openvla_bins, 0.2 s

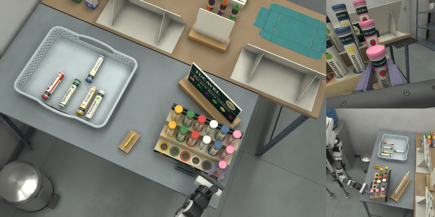R 237 241 1546, 55 -69 47, 82 55 -16, 28. Base. Camera 2494, 7 -37 -93

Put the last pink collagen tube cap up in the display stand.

128 128 129 128 128 128 0 128 128 128
